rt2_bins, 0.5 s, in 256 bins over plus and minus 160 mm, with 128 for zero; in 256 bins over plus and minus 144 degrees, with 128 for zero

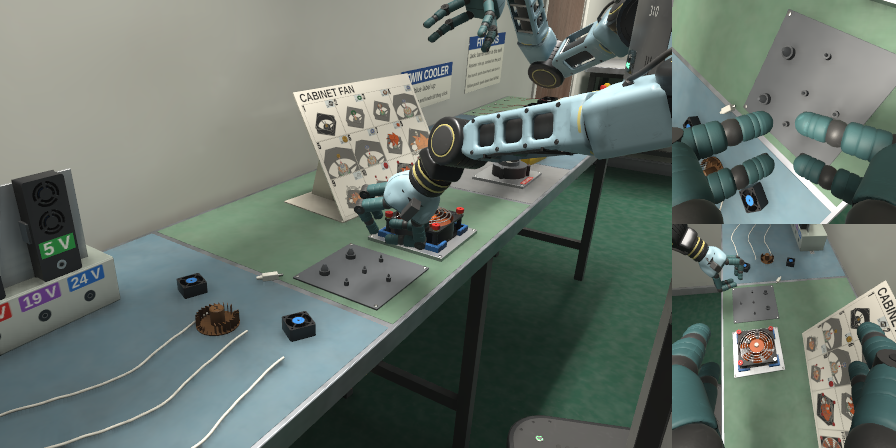R 434 -147 386, 50 63 -60, 82 -56 9, 112, tips 19 -66 131, 19 66 131, -19 66 131, -19 -66 131. L 532 233 100, 53 -31 -79, -84 -13 -52, 14, tips 19 15 108, 19 -15 109, -19 -15 109, -19 15 109. Base. Camera 428 1045 462, 20 -90 -39, -98 -21 0

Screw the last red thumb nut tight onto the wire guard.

0 128 129 128 128 128 128 0 128 128 128 128 128 128 128 128 128 128 128 128 128 128 128 128 128 128 224 128 128 128 128 128 128 128 128 128 128 128 128 128 128 128
